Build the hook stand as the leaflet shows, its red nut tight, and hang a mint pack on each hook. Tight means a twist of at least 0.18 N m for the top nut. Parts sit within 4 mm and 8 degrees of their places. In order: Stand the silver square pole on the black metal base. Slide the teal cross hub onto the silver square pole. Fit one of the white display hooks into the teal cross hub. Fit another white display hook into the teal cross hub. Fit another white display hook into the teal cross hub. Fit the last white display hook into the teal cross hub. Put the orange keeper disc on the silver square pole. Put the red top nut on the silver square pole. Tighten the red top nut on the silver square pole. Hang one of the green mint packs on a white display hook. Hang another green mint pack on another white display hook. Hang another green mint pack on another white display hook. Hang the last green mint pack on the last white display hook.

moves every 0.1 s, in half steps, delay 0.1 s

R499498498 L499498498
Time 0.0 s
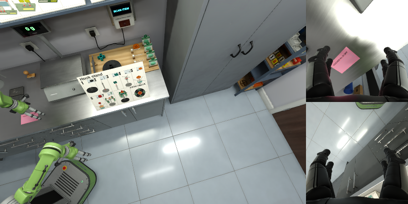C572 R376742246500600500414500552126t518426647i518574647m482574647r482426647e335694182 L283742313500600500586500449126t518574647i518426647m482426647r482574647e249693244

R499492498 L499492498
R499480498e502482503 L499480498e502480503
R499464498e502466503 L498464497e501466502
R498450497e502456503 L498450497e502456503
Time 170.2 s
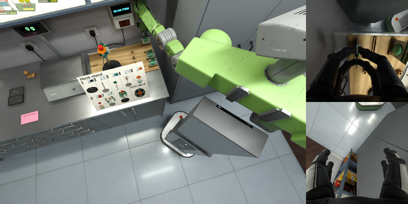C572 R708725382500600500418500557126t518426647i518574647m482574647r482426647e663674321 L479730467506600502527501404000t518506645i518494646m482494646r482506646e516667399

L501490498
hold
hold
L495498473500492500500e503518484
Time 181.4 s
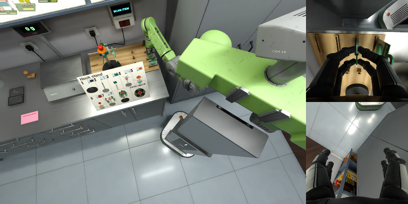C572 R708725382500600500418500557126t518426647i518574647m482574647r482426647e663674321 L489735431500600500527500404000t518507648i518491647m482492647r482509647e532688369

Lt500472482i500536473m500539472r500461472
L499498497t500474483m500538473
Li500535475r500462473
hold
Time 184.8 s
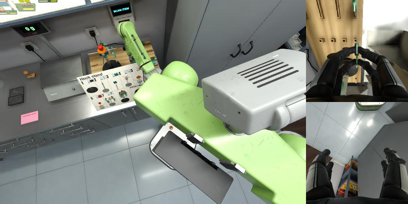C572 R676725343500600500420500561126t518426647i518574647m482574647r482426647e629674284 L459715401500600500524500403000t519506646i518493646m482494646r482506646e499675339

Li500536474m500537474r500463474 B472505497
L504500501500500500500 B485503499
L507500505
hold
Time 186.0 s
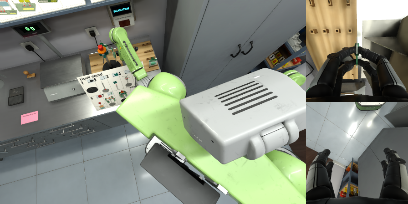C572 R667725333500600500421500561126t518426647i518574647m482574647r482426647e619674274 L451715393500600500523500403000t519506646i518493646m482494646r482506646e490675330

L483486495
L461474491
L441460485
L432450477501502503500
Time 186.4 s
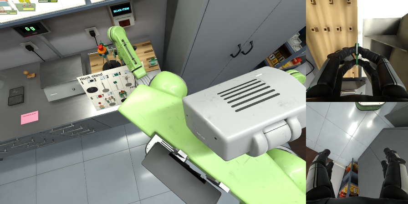C572 R668725333500600500421500561126t518426647i518574647m482574647r482426647e619674274 L448713393500600500523500403000t519506646i518493646m482494646r482506646e488673331

L430442465508504507500
L435444459513504512500
L442450457510502513500
L445458459505502509500
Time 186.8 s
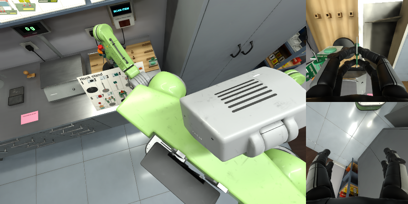C572 R667725333500600500421500561126t518426647i518574647m482574647r482426647e619674274 L432702387496600505521506402000t519506646i518493646m482494646r482506646e482668330

L442472466499502504500
L442488477496502500500
L455506489494502498500
L473518498495500496500
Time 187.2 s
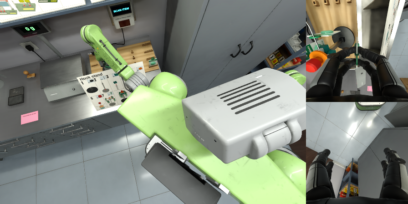C572 R668725333500600500421500561126t518426647i518574647m482574647r482426647e620674274 L420695380493600506519507402000t519506646i518493646m482494646r482506646e476665329

L487524499497500497500
Re500502500 L498524499497500497500e496500505
Re500504500 L503518499495500496500e498492506
L503510499495500496500
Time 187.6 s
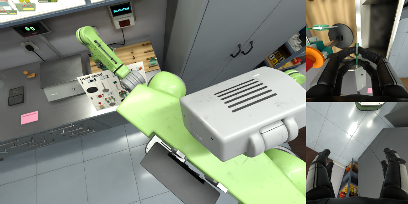C572 R667725333500600500421500561126t518426647i518574647m482574647r482426647e620675274 L416701380497600502519502402000t519506646i518493646m482494646r482506646e473665331

hold
hold
L499498497
hold
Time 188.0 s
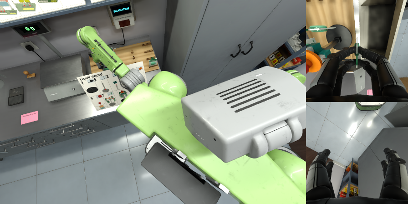C572 R668725333500600500421500561126t518426647i518574647m482574647r482426647e620675274 L416702380499600499519500402000t519506646i518493646m482494646r482506646e472664332

hold
L497498501503502499500
L493498506503504497500
L494500510505502498500
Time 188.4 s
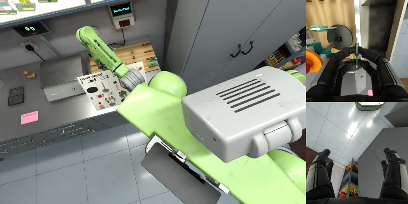C572 R668725333500600500421500561126t518426647i518574647m482574647r482426647e620675274 L416703381499600500518500402000t519506646i518493646m482494646r482506646e471664332

L496504511508500501500
L497502512509500504500
L498502510510502502500
L498500510510500502500
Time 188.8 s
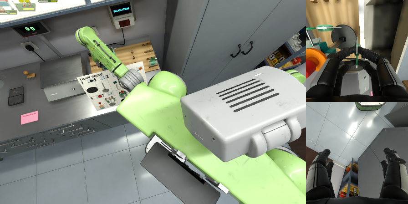C572 R668725333500600500421500561126t518426647i518574647m482574647r482426647e620675274 L415703385499600506517506402000t519506646i518493646m482494646r482506646e470665332

L499500508510500502500
L498500510510500502500i500536473m500536475r500463475
L498498510510500502500
L498498510508500501500
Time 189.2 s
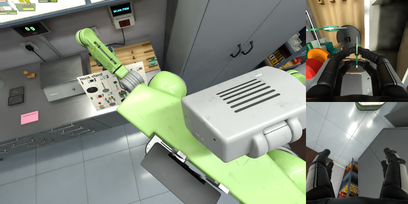C572 R668725333500600500421500561126t518426647i518574647m482574647r482426647e620675274 L414704387498599512517513402000t519506646i518493646m482494646r482506646e470668332

L497500512508500501500
L497500514510500502500
L497498512509500504500
L500498506
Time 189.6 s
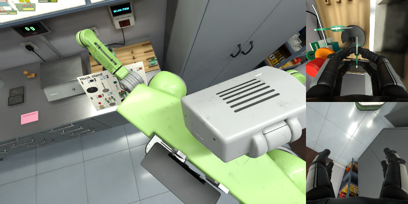C572 R668725333500600500421500561126t518426647i518574647m482574647r482426647e620675274 L413704391496598520517520403000t519506646i518493646m482494646r482506646e470669332

hold
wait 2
Lt500486493i500521489m500520490r500480490
L500498496501500498500t500499500i500501500m500501500r500499500
Lt500501500i500499500m500499500r500501500
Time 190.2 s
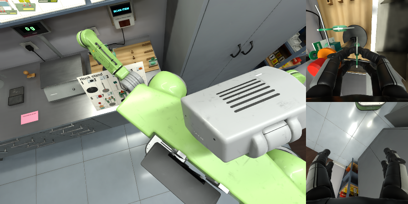C572 R668725333500600500421500561126t518426647i518574647m482574647r482426647e620675274 L413704392496598521517521404000t519506646i518493646m482494647r482507647e470670332

Lt500501500i500499500m500499500r500501500
Lt500502499i500499499m500499499r500501499
L501498496t500502499i500498499m500498499r500502499
Lt500507499i500494499m500493499r500507499
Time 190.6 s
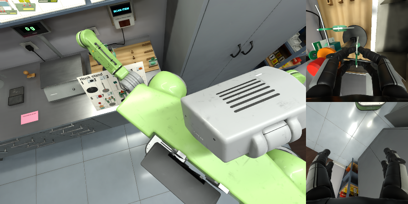C572 R668725333500600500421500561126t518426647i518574647m482574647r482426647e620675274 L413704392496598521517521404001t519508647i518491647m482491647r482509647e470670332

Lt500506500i500494500
Li500496501m500495500r500504500
Lt500501501
hold
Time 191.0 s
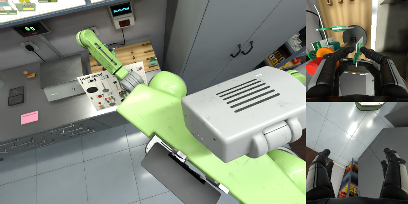C572 R668725333500600500421500561126t518426647i518574647m482574647r482426647e620675274 L413704392496598521517521404013t518515646i518485646m482486646r482515646e470670332

L500498494
Lm500498501
Lm500499501
hold
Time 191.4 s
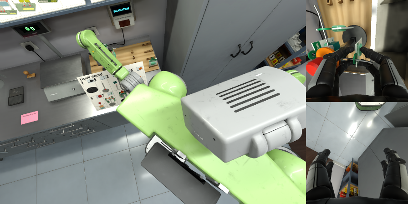C572 R668725333500600500421500561126t518426647i518574647m482574647r482426647e620675274 L413704392496598521517521404013t518515647i518485647m482485647r482515646e470670332

Lm500501500
hold
L501488496t500503500i500497500m500498500r500503501
L502470494
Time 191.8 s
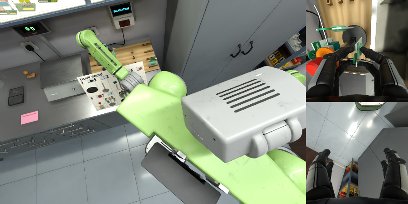C572 R668725333500600500421500561126t518426647i518574647m482574647r482426647e620675274 L413704392496598521517521404013t518515647i518485647m482485647r482515646e470670332

L505456493t500503500r500503500
L511450494
L533454498
L564464506
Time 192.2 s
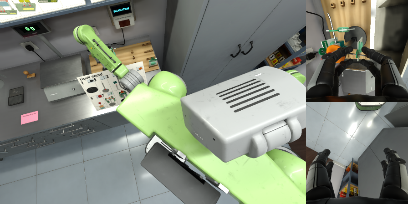C572 R668725333500600500421500561126t518426647i518574647m482574647r482426647e620675274 L415695391496598521517521404020t518518647i518482647m482483647r482518646e471665332

L587482513497500501500
L598498520e552516499
Re500494500 L598512524496498500500e547528506
R499498497e500488500 L595522525490496503500e545528512
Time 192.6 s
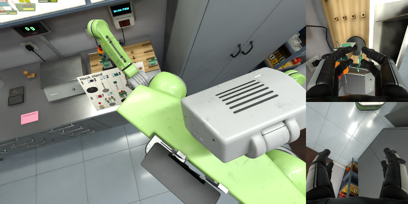C572 R668726333500600500421500561126t518426647i518574647m482574647r482426647e620675274 L434692395495598520517521404020t518518647i518482647m482482647r482518646e481665330

L593530526488494504500e547520512
Re500498500 L590536527488494504500e545516511
L590536527488494504500e543510511
L591540526488494504500e542510513
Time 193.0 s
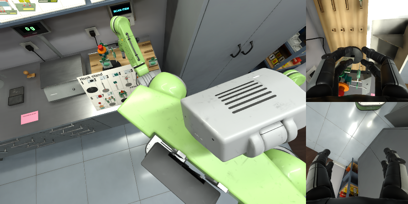C572 R668725333500600500421500561126t518426647i518574647m482574647r482426647e619674274 L454699401490599511521513403020t518518647i518482647m482482647r482518646e491670332

Re502498501 L589542525490494504500e537514515
L587544526490494504500e536514519
Re502496501 L585548525490494504500e534512522
L584550527490494504500e533506524
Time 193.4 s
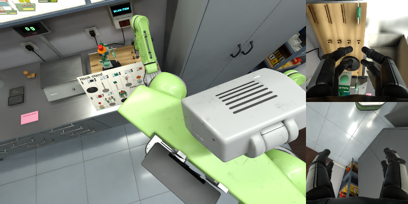C572 R668725333500600500421500561126t518426647i518574647m482574647r482426647e619673274 L474709407486599501525505403020t518518647i518482647m482482647r482518646e500673335

Re503510503 L580550526492496503500e517500516
L577550522496498500500
L565546515
L548536510502500501500
